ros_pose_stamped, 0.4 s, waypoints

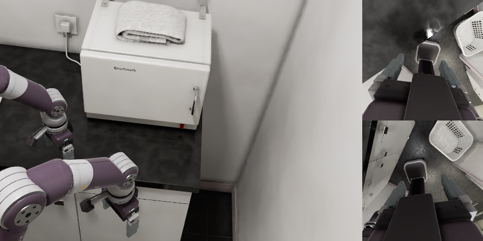R 372 -181 1151, 0 0 -100, 0 -100 0, 94. L 386 149 1079, 0 0 -100, 0 -100 0, 94. Camera 23 -641 2221, 50 43 -75, 74 -66 11
right_pose: {position: {x: 0.3721, y: -0.1808, z: 1.1508}, orientation: {x: -1.000, y: 0.000, z: 0.001, w: 0.000}}
right_gripper: {position: 0.0940}
left_pose: {position: {x: 0.3864, y: 0.1490, z: 1.0788}, orientation: {x: -1.000, y: 0.000, z: 0.001, w: 0.000}}
left_gripper: {position: 0.0940}

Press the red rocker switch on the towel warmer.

right_pose: {position: {x: 0.3720, y: -0.1811, z: 1.1113}, orientation: {x: -1.000, y: 0.000, z: 0.001, w: 0.000}}
left_pose: {position: {x: 0.3857, y: 0.1492, z: 1.0391}, orientation: {x: -1.000, y: 0.000, z: 0.001, w: 0.000}}
